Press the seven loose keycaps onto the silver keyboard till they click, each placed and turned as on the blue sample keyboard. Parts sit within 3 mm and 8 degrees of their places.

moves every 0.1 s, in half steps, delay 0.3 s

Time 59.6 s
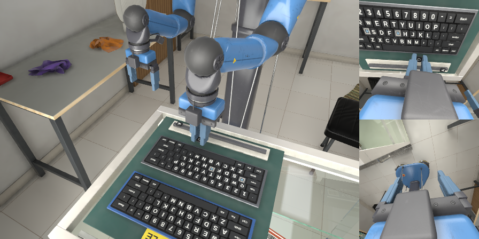C541 R465619437499600499417500556094e501585505 L511612359500600501411500545015e562570417

L513500461500398500500
L512502462500402500500
L511504467500408500500
L508510473500426500500
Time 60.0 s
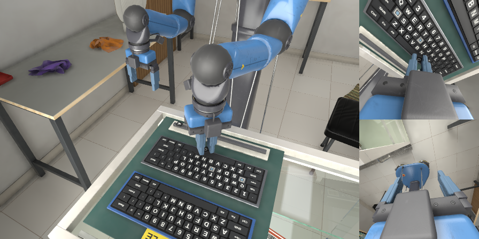C541 R465619437499600499417500556094e501585505 L514612350500600500405500467015e562567412

L506516481497448500500
L504512490497472500500
hold
hold
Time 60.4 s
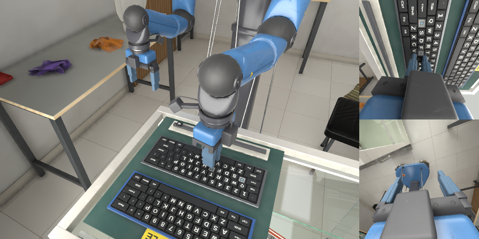C541 R465619437499600499417500556094e501585505 L517614342500600501447501415015e562564407

hold
L500506503
L500512503
L500510503
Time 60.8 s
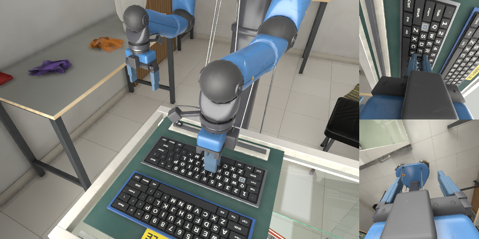C541 R465619437499600499417500556094e501585505 L517615341500600500458500409015e562564407

L500506500500500500506
hold
hold
hold
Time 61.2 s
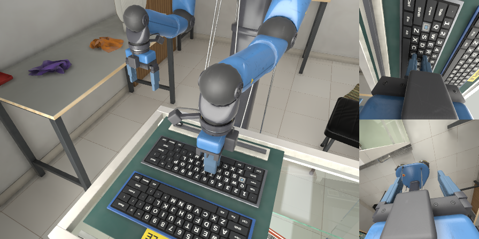C541 R465619437499600499417500556094e501585505 L517617342500600500457500410015e562564407

L500498500
L500494500
L500490500500500500486
L500492500
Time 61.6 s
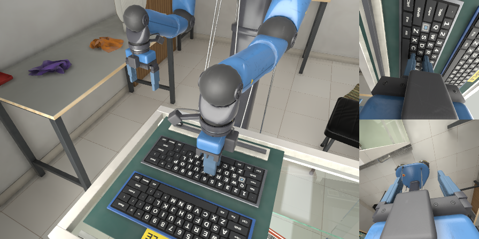C541 R465619437499600499417500556094e501585505 L517617341500600500457500410021e562564407

hold
hold
hold
L500504500
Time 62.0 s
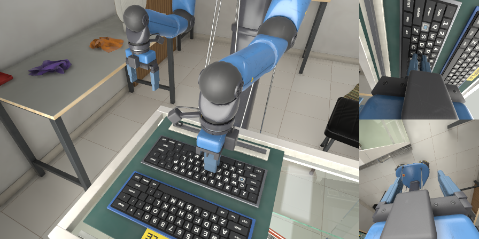C541 R465619437499600499417500556094e501585505 L517616341500600500457500410005e562564407

L500510500
L501514501
L501514501
L503516503
hold
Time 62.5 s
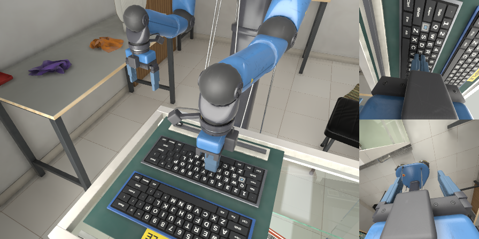C541 R465619437499600499417500556094e501585505 L517617341500600500457500410004e562564407

hold
L501498501503500500522
L499482507
L486470528
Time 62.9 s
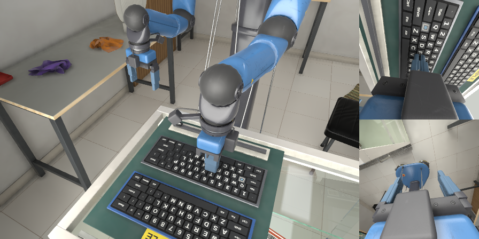C541 R465619438499600499417500556094e501585505 L517617341500600499457499410004e562564407

L472470558
L456480592
L445492612
L444502616
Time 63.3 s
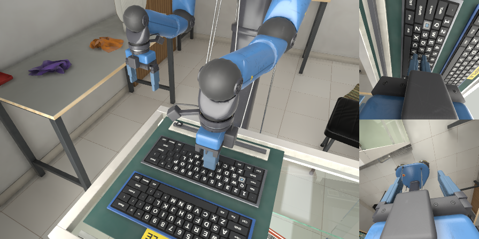C541 R465619437499600499417500556094e501585505 L516614344500600500457500410018e562565409

L448504606
L458508583
L471508557
L486506531500498500500
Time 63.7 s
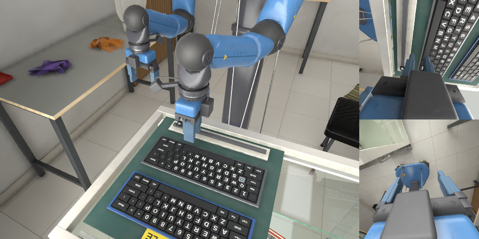C541 R465619438499600499417500556094e501585505 L504612366500600500457500410026e560571421

L496502510
hold
hold
L500510500
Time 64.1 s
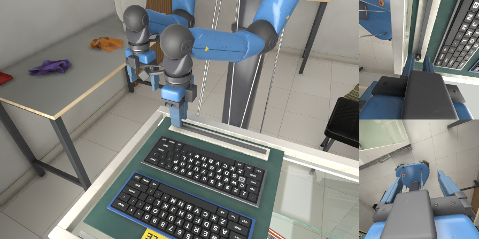C541 R465619437499600499417500556094e501585505 L497613379500600500458500409026e559573427

L499518501500502500500
L500514503
L501506501500500500487
hold
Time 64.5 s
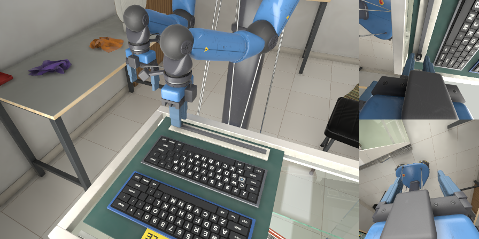C541 R465619437499600499417500556094e501585505 L497614380500600500458500409026e559573427

hold
L500500500
L500498500
L500492500
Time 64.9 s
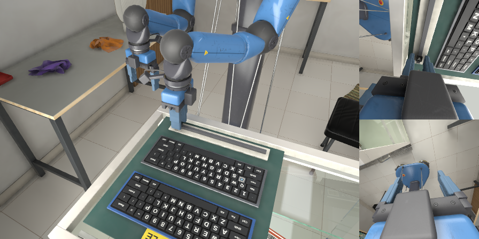C541 R465619437499600499417500556094e501585505 L497616380500600500458500409021e559573428

L503484497500504500500
L516480479500520500500
L532482459500540500500
L549490436500560500500
